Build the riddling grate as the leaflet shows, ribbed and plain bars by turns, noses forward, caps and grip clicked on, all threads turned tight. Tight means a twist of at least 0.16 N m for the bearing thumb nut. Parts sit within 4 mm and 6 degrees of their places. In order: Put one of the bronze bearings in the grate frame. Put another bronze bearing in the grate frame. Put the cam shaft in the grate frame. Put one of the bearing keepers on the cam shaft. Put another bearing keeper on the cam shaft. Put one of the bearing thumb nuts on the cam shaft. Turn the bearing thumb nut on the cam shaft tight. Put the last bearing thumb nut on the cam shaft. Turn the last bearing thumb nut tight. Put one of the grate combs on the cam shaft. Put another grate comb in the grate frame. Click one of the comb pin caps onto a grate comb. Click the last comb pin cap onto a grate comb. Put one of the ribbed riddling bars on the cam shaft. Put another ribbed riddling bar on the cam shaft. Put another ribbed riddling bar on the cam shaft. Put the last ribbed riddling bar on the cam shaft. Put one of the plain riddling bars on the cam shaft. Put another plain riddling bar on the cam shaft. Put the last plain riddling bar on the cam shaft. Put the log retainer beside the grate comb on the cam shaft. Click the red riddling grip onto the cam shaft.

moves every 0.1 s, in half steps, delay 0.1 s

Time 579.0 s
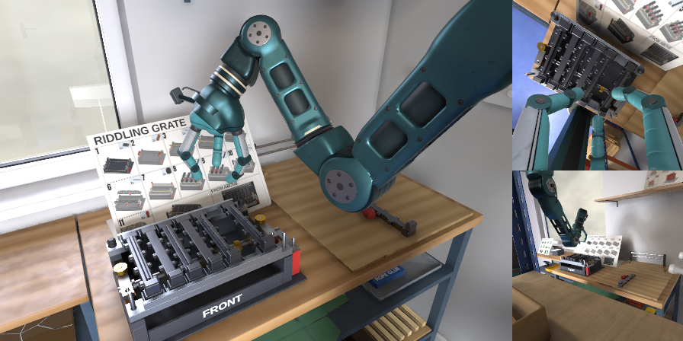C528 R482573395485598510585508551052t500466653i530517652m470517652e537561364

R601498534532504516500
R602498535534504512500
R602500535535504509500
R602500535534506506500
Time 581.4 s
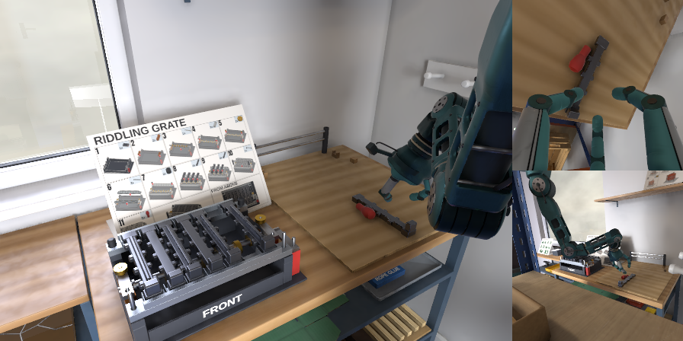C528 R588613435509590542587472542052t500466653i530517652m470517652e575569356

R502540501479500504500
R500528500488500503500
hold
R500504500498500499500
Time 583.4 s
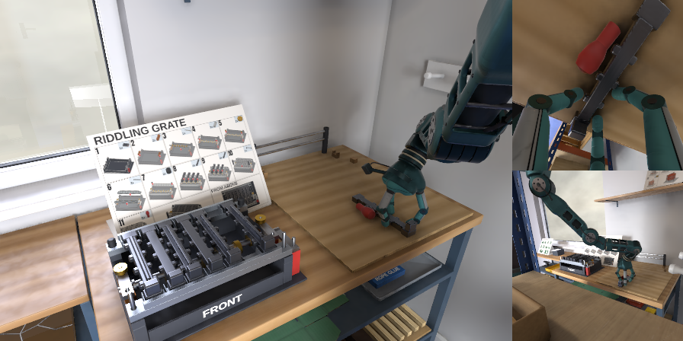C528 R589632436499600500588500548052t500466653i529517652m470517652e584553385

hold
Rt500503500i498499500m502499500
Rt500505500i493496500m507496500
Rt500505500i496498500m508495500
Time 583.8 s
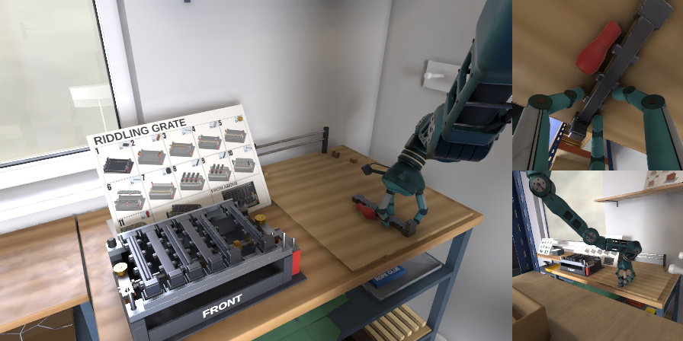C528 R589632436500600500588500548050t500468653i529517652m471517652e584553385

Rt500501500i496497500m504498500
Ri495497500m504498501
Rm502499500
Rt500503499i498499499m501500500
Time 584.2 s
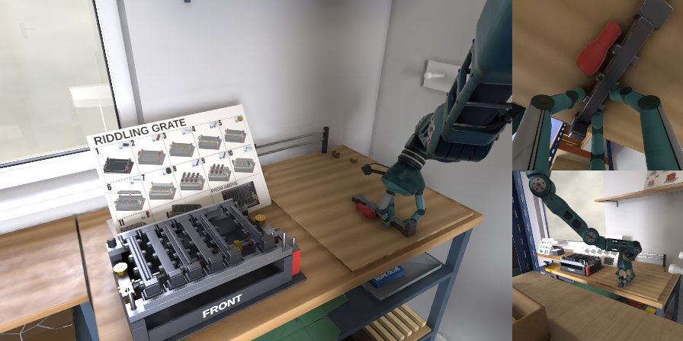C528 R589632435500600500588500548041t500469653i525514653m477513653e584553385

Rt500509497i493496496m507496496
Rt500514495i486492493m514492493
Rt500517494i483490492m517490491
Ri487492494
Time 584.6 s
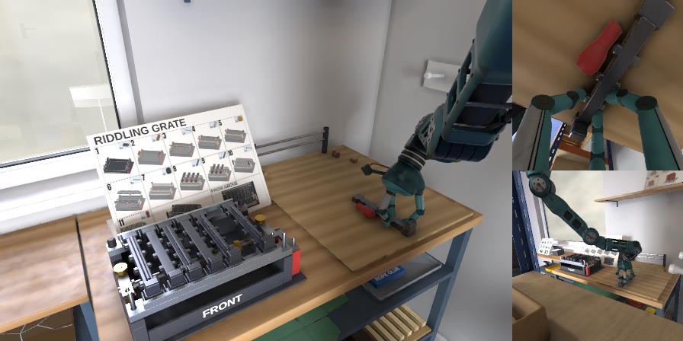C528 R589632435500600500588500548031t500471652i518511650m482511651e584553385

R499498502t500513496i495497498m507496497
hold
hold
R502500496t500514495i496497498m506495497
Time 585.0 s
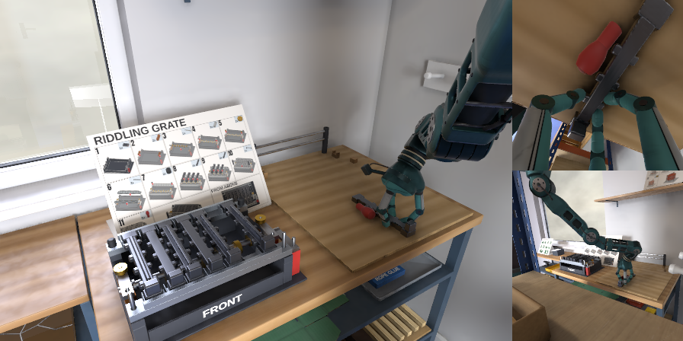C528 R589632436500600499588501548029t500470653i517510650m483510650e584552385

R505500493i496497498m506495497
R509500489i496496498m505495497
R513498486i496496498m505495497
R513500486i497496498m505495497
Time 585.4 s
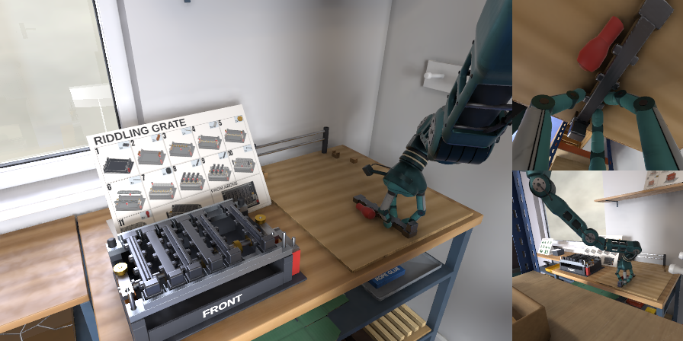C528 R590632434500600500588500548029t500470653i517510650m484509650e584553384

R509500489t500511496i497497498m503496498
Rt500504499i499499500m501499500
Rt500499500i501500500m499500500
Rt500499500i501501500m499501500
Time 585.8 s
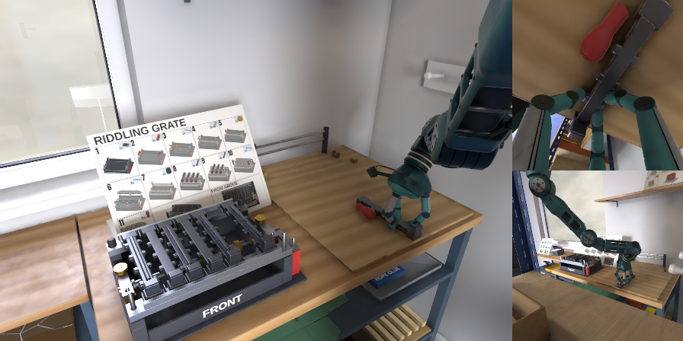C528 R591632432500600500588501548031t500469653i518510650m483510650e585555382

Rt500498500i502501500m498501500
Rt500498500i503501500m498501500
Rt500495500i508504501m493504501
Ri511506501m489507501
Rt500499500i508505502m489506502
Rt500502499i507504502m494504501
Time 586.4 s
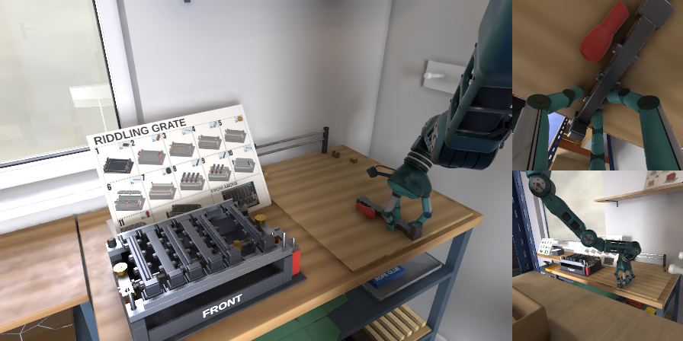C528 R591632432500600499588500548044t500463653i524514651m477513651e585555382

R500500500i505503502
hold
Rt500501500
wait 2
R500490500
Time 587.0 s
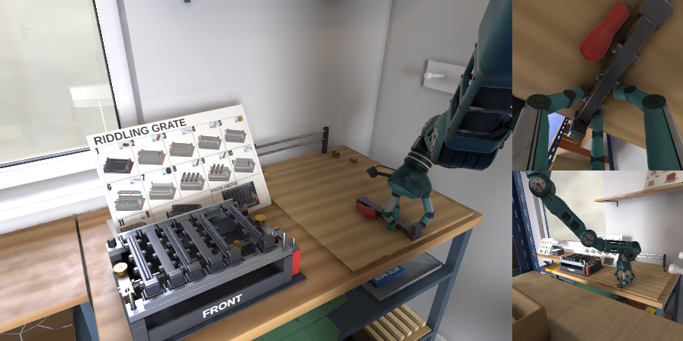C528 R591632432500600500588500548053t500466652i531518653m471517652e585555382

R499480502
R494472508i499500500
R488468517i498499499
R484470528
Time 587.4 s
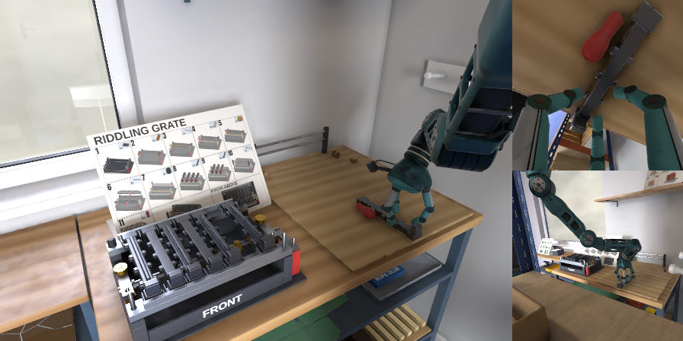C528 R591628433500600500588500548053t500466652i531518653m471517652e584555382

R482480532
R483490530502500501500
R487496520
R493498510
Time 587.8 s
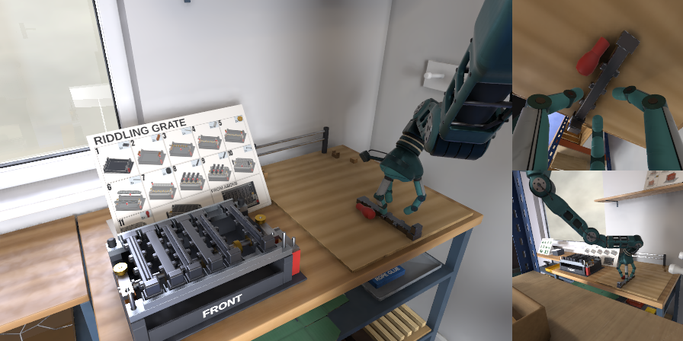C528 R587624439500600500588500548052t500466652i530517652m471517652e583552386

hold
R500500500
hold
hold
R498510504
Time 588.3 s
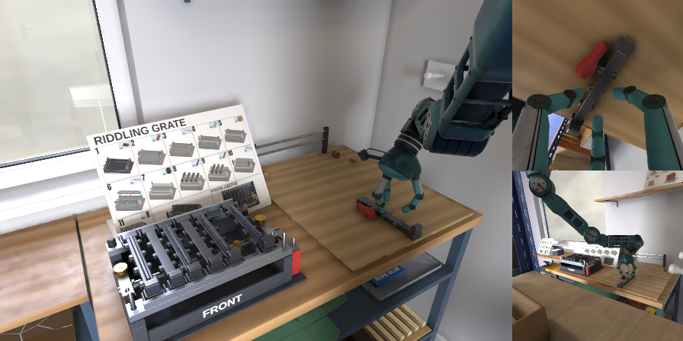C528 R587624440499600500588500548052t500466652i530517652m471517652e583551387

R497518507499502497500
R498520506
R497518501
hold
